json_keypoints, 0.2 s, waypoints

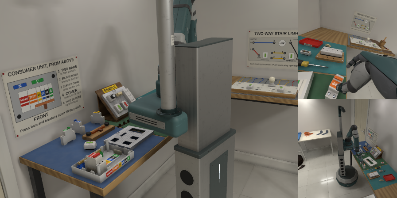R 254 -410 113, 43 -7 -90, -16 -99 1, 38, tips 15 10 124, 15 83 126, 6 43 74. Base. Camera -640 851 586, 67 -68 -31, -72 -69 -6
{"arm": {"points": [201.5, -401.1, 220.7, 258.1, -381.2, 112.8, 249.0, -438.9, 113.1], "thumb": [15.2, 9.9, 124.4], "index": [15.2, 83.4, 125.8], "middle": [6.4, 43.1, 73.8]}, "base": [0.0, 0.0, 0.000]}

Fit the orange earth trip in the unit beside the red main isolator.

{"arm": {"points": [217.4, -395.8, 201.7, 274.5, -373.4, 94.4, 266.9, -431.7, 94.4], "thumb": [15.0, 9.3, 124.3], "index": [15.1, 83.6, 125.8], "middle": [6.4, 43.6, 72.7]}, "base": [-0.1, 0.0, 0.001]}
